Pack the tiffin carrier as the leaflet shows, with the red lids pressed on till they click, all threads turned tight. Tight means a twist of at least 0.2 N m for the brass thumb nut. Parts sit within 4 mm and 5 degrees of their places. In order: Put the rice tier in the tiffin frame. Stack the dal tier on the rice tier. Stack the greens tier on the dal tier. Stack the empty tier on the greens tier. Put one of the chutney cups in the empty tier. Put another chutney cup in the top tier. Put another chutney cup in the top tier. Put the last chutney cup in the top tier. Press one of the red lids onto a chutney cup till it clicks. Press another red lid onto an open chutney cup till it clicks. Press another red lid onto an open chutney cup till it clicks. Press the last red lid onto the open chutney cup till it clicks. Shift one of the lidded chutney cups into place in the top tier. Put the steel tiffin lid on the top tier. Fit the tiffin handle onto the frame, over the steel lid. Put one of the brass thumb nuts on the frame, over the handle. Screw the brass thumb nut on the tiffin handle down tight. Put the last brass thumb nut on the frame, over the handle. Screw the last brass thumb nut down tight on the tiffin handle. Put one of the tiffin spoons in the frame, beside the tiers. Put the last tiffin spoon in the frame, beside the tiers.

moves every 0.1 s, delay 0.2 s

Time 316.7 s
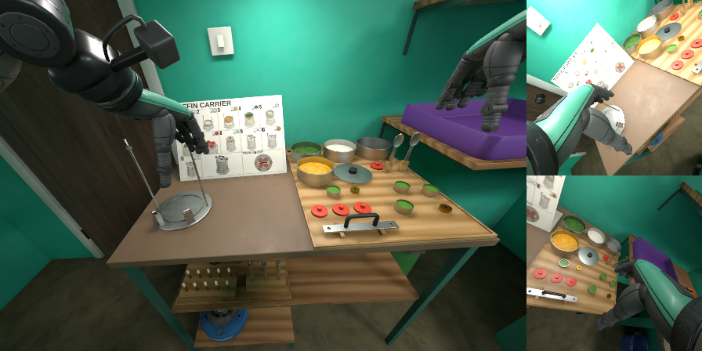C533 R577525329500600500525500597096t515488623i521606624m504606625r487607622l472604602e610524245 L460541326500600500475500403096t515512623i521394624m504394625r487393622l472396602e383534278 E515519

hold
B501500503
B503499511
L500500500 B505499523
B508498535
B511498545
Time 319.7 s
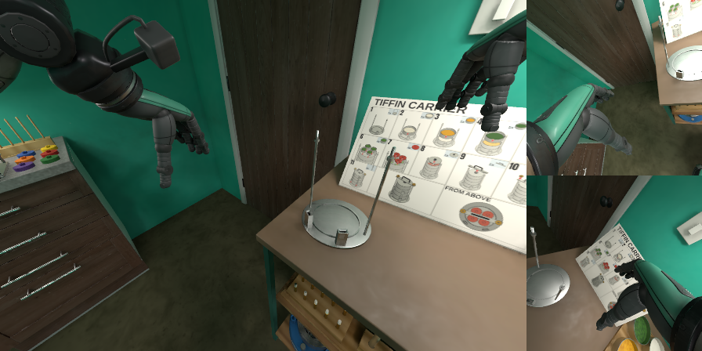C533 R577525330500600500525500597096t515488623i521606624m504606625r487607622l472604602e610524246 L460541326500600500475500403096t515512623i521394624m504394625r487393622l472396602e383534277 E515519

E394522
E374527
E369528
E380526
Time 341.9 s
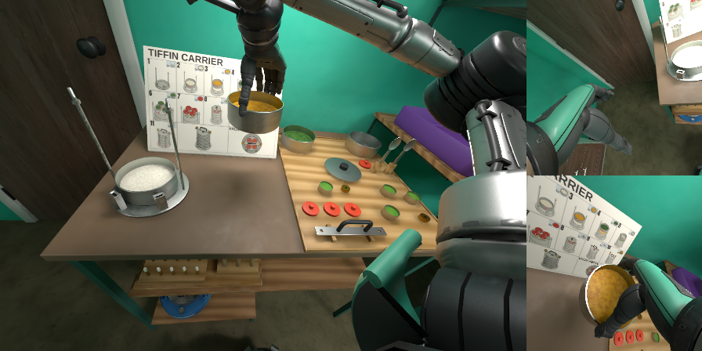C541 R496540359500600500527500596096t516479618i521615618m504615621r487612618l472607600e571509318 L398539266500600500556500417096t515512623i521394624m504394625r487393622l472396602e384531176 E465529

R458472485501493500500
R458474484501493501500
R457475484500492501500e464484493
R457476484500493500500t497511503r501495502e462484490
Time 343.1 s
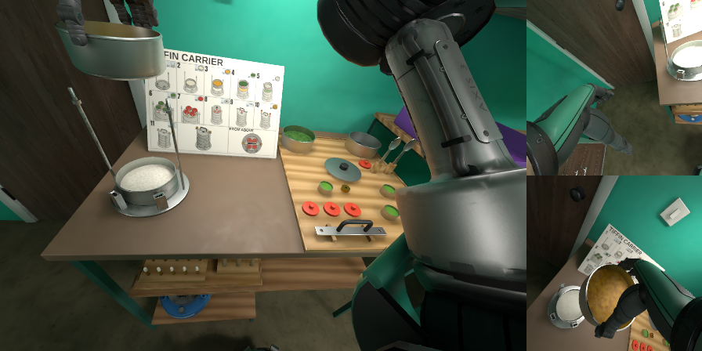C541 R440517339501600500496501600096t516479618i521615618m504615621r487612619l472607600e523494309 L398539266500600500556500417096t515512623i521394624m504394625r487393622l472396602e384531177 E465529

R501506500
Rr502493502
hold
hold
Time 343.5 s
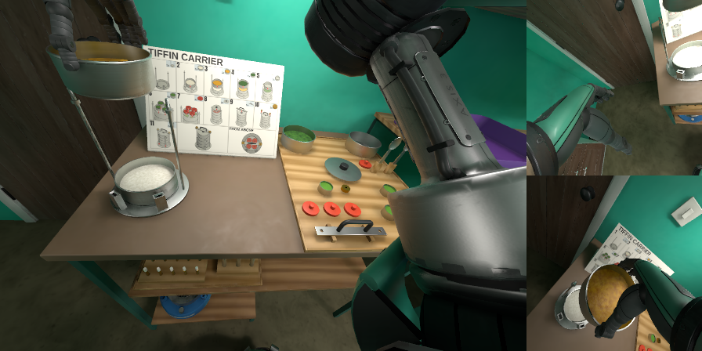C541 R437523338500600499493501600096t516479618i521615618m504615621r487612619l472607600e522497310 L398538266500600500556500417096t515512623i521394624m504394625r487393622l472396602e384531176 E465529

R501499500
hold
hold
R502510498e505500502
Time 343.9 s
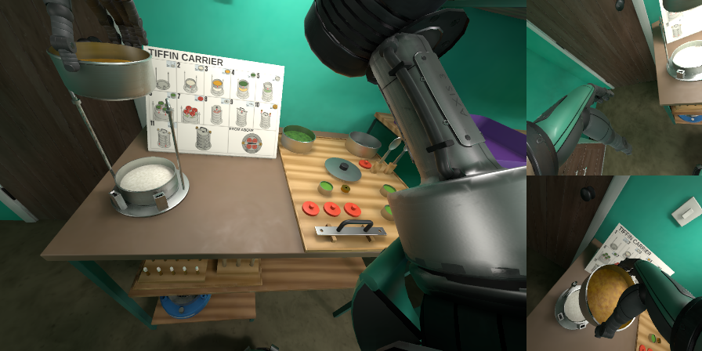C541 R437524338500600499493501600096t516479618i521615618m504615621r488612619l472607600e522497310 L398539266500600500556500417096t515512623i521394624m504394625r487393622l472396602e384531176 E465529

R503523497e508504506
R503533498e508510509
R502539500e506513510
R501544500e505516511
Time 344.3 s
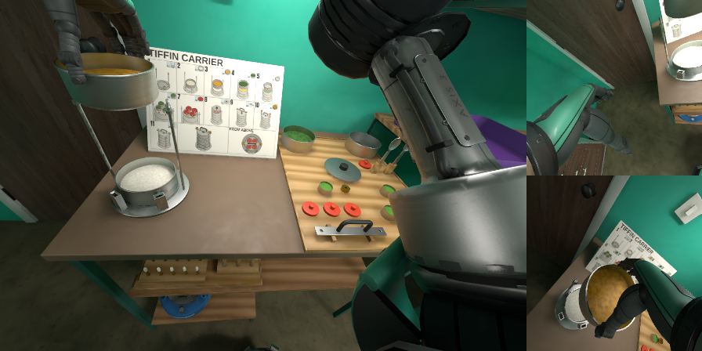C541 R437529338500600500493500600096t516479618i521615618m504615621r488612619l472607600e524498312 L398539266500600500556500417096t515512623i521394624m504394625r487393622l472396602e384531176 E465529

R500544499e504516510
R501545498e500515508
R501544499
R500540499
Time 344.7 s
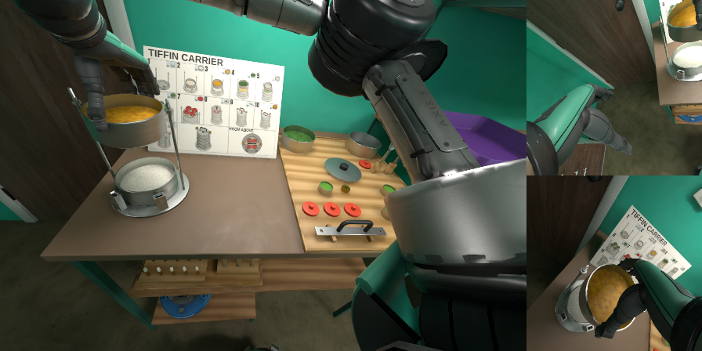C541 R438548338500600500493500600096t516479618i521615618m504615621r488612619l472607600e526504316 L398539266500600500556500417096t515512623i521394624m504394625r487393622l472396602e384531176 E465529

R500535500
R501527499
R501519499t498511503i499487505m500490502r502492503
R501511499e498501500
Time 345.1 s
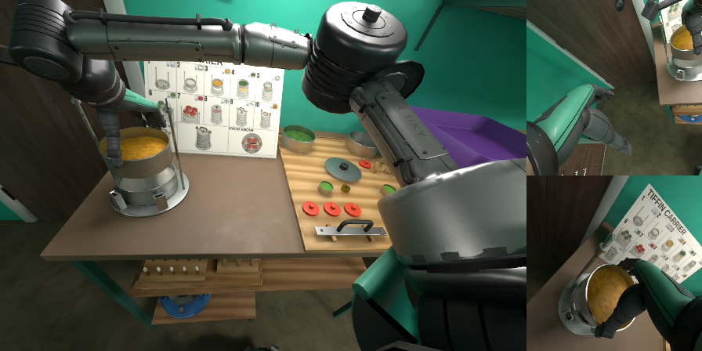C541 R438566338500600500493500600096t516479618i521615618m504615621r488612619l472607600e525511319 L398538266500600500556500417096t515512623i521394624m504394625r487393622l472396602e384531176 E465529

R501506500
R500503500
R500503499t496511503r502491503
R500501499
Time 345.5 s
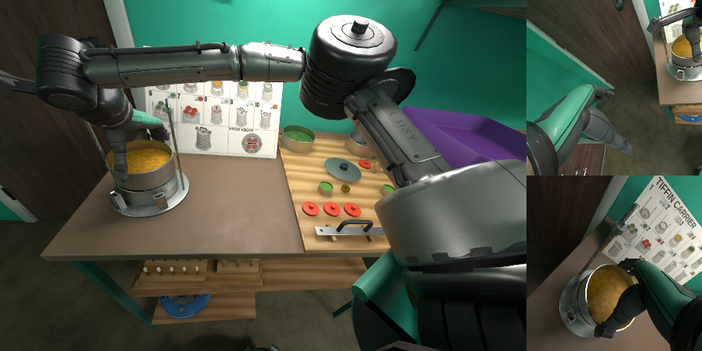C541 R438572338500600500493500600096t517478618i521615619m504615621r488611620l472607600e525513320 L398539266500600500556500417096t515512623i521394624m504394625r487393622l472396602e384531176 E465529

R501500499
hold
Rr502492502
hold
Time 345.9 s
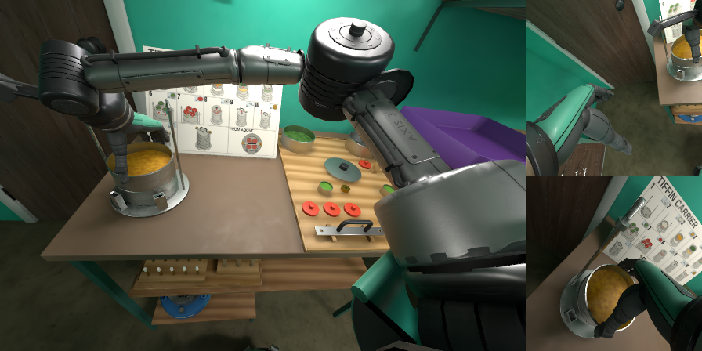C541 R438574338500600500493500600096t517478618i521615619m504615621r488611620l472607600e524513320 L398539266500600500556500417096t515512623i521394624m504394625r487393622l472396602e384531176 E465529

hold
R500500500
R499500501
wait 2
Rt495512503m501490502r502491503
hold
R500499500
hold
Rr502492502
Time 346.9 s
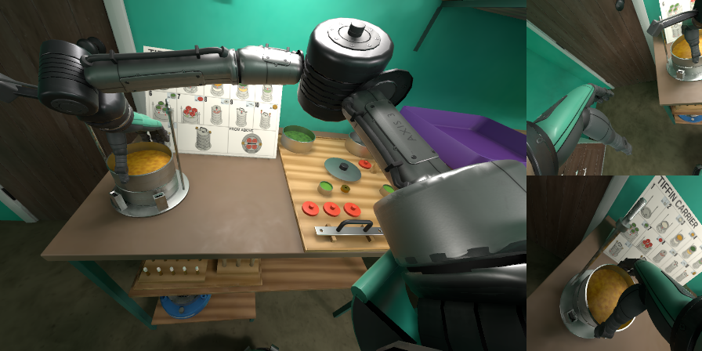C541 R437574338500600500493500600096t516478618i521615619m504615621r488611620l472607600e524513320 L398539266500600500556500417096t515512623i521394624m504394625r487393622l472396602e384531176 E465529

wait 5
Ri498488504
Rt498505502i499494502m500495501r501496501
Rt500499500i500501500m500501500r500501500
Rt500499499i500501499m500501499r500501499l500501499
Rt500499499i500502499m500502499r500502499l500502498
Rt499499499i500502498m500502498r500502498l500503498
Rt498497498i500503497m500503497r500503498l499506496
Rt498492494i500509493m500509493r500511492l499512490
